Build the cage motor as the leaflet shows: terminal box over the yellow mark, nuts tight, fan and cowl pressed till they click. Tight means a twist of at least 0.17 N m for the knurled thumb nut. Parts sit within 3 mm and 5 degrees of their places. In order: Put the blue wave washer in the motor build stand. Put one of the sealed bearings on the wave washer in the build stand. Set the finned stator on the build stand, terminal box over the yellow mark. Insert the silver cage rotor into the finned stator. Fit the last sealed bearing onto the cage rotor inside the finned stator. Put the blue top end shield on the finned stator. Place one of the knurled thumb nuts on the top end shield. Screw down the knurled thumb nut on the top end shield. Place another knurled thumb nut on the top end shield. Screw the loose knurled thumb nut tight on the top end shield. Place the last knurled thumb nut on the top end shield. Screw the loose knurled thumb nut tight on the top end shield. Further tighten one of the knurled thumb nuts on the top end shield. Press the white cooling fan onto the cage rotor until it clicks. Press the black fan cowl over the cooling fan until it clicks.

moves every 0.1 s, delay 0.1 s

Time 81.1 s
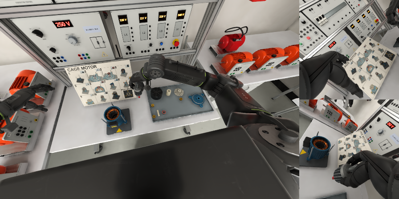C560 R479612330501600501405501532037t513514605i520564605m504563605r492534548l482534544e572583315 L388597306510591541479542412081t513510603i518411604m503410605r489410602l476412586e390592199

R443487463500475501500
R445487464500476501500
R447489466500477500500t502536487m501483494r500501499l500501499
R453490468500479501500e450487506
R459493472500482501500e456483505
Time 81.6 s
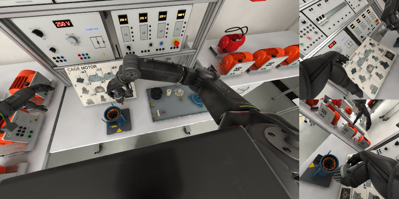C560 R456608316501600501400501498037t512514605i521564605m505563605r492535547l482535543e550580319 L388597306510591541479542412081t513510603i518411604m503410605r489410602l476412586e390592199

R466497477500485501500e465487502
R474500482500488501500t504535487i497480494m500482494r499501500e471493499
R484501488e481498498
hold
hold
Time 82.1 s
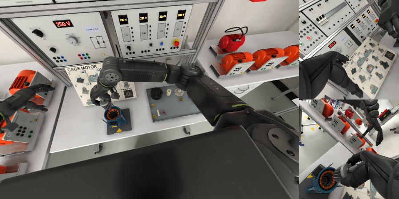C560 R444608308501600501402501480037t512514605i521563605m506563605r491536547l482535543e540577319 L388597306510591541479542412081t513510603i518411604m503410605r489410602l476412586e390592199

hold
R501497499500500500500
hold
Rt505536487
hold
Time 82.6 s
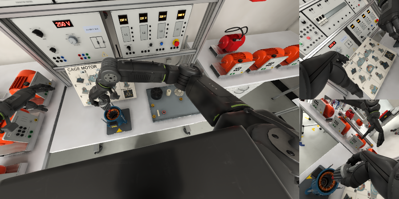C560 R444608308500600501402501480037t512514605i521563605m506563605r491536547l482535543e539577319 L388597306510591541479542412081t513510603i518411604m503410605r489410602l476412586e390592199

R502504499
R503516500499500501500
R504530500
R503540500
R503545499
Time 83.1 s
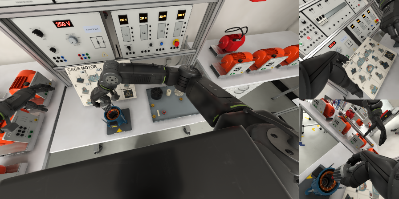C560 R444615308500600500402500480037t513514605i521563605m506563605r491536547l482535543e541581318 L388597306510591541479542412081t513510603i518411604m503410605r489410602l476412586e390592200

R502546499
R502542498
R501535498t505536487m499483494
R502525498
R501513499
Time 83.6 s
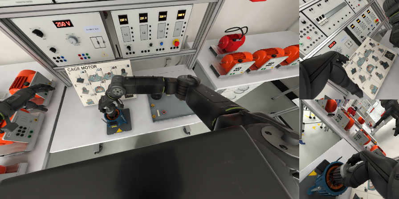C560 R444632308500600500402500480037t514514605i521563605m506563605r491536547l482535543e541589313 L388597306510591541479542412081t513510603i518411604m503410605r489410602l476412586e390592199

hold
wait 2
R502497499
hold
R502499500
R502501500
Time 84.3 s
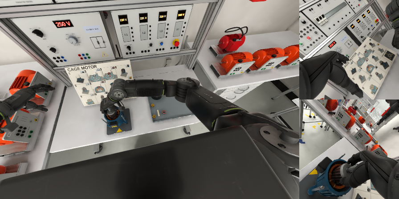C560 R444635308500600500402500480037t514514605i521563605m505563605r491536547l482535543e541590313 L388597306510591541479542412081t513510603i518411604m503410605r489410602l476412586e390592199

R501503501
R501504500
R501504500
R501504499
R501504499501500500500
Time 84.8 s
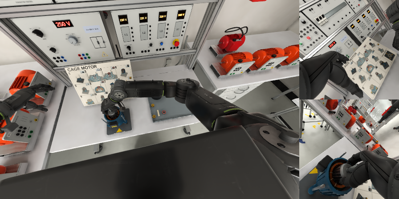C560 R444638308500600500402500480037t514514605i521563605m505563605r491536547l482535543e541591312 L388597306510591541479542412081t513510603i518411604m503410605r489410602l476412586e390592199

R501504499
R501504499
R502504499
R502505499t502536487i497480495
R502505499
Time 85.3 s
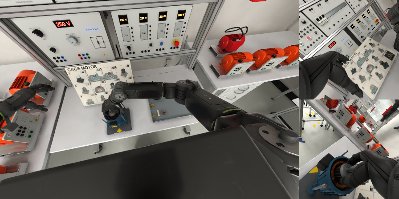C560 R444641308500600500402500480037t514514605i520564605m505563605r491536547l482535543e541592312 L388597306510591541479542412081t513510603i518411604m503410605r489410602l476412586e390592200

R501505499
R501504499
R501504499
R502504499
R502504499
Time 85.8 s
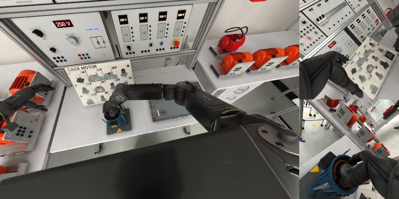C560 R444644308500600500402500480037t514514605i520564606m505563605r491536547l482535543e541594311 L388597306510591541479542412081t513510603i518411604m503410605r489410602l476412586e390592200

R502505499
R501497499
hold
hold
hold
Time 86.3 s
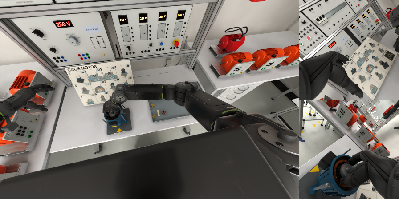C560 R444644309500600500402500480037t514514605i520564606m505563605r491536547l482535543e541594311 L388597306510591541480542412081t513510603i518411604m503410605r489410602l476412586e390592200

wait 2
Rt501533489i497482496m500486496
R502497499t500526493i498486497m501489497
Rt499521495i498488498m501491498
Rt499517496i498490498m501493498
Rt499515497i498491498m500494498
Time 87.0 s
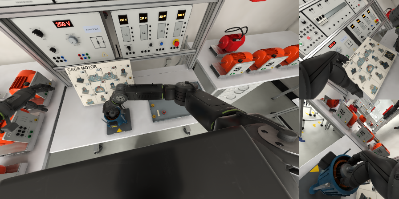C560 R444644308500600501402500480038t513514605i520565606m506564606r491536547l482535543e541594311 L388597306510591541479542412081t513510603i518411604m503410605r489410602l476412586e390592200

Rt499513497i499492498
Rt499512498i499492499m500495499
Rt499511498i499493499
Rt499510499i499493499
R501498500t499509499i499492499m500495499
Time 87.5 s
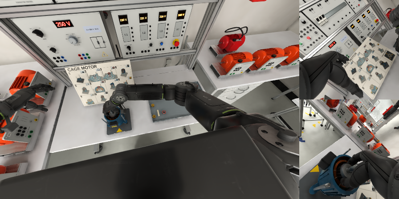C560 R444644308500600500402500480039t513513604i519565606m506564606r491536547l482535543e541594311 L388597306510591541479542412081t513510603i518411604m503410605r489410602l476412586e390592200

hold
Ri500493499
Rt500507499i500495499m500496499l500499501
Rt500506499m500497499r500500501
Rr500500502l501499502
Rt499505499i500496499r500499502
Ri500496500m499498499r500499502l501499502
Rr500499502
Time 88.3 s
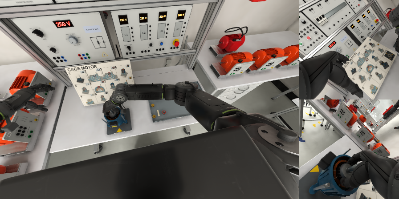C560 R444643309500600500402500480038t513513604i520565605m506564606r491535549l482534545e541593311 L388597306510591541479542412081t513510603i518411604m503410605r489410602l476412586e390592200

R502501499t500503500m499499500l500500502
Ri500499500m500499500r500500501l500500501
R501501499t500502501i500496500m500496500r500499505l500499504
Rt500503501i500495500m500495500
Rt500503500i500495500
